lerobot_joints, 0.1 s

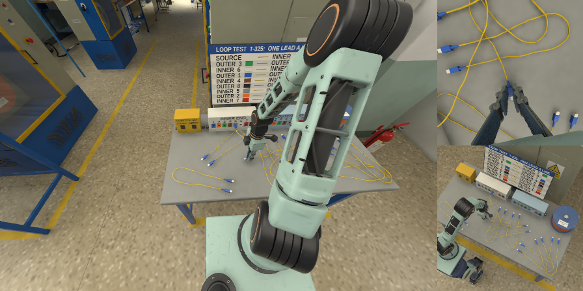R joints 22 34 15 124 -20 23 -86, 420 -60 40, 1 0 -100, -100 -9 -1, 12. Torso joints 422. Base. Camera -4 131 701, 61 -3 -79, -5 -100 0
{"j1.pos": 21.8, "j2.pos": 33.9, "j3.pos": 14.8, "j4.pos": 124.3, "j5.pos": -20.4, "j6.pos": 23.5, "j7.pos": -86.1, "grip.pos": 8, "t1.pos": 421.9, "forward.pos": 0.0, "left.pos": 0.0, "turn_left.pos": 0.0}

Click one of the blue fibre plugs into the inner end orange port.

{"j1.pos": 19.5, "j2.pos": 29.7, "j3.pos": 15.0, "j4.pos": 121.0, "j5.pos": -13.9, "j6.pos": 30.7, "j7.pos": -77.1, "grip.pos": 0, "t1.pos": 421.9, "forward.pos": -0.1, "left.pos": -0.1, "turn_left.pos": 0.0}
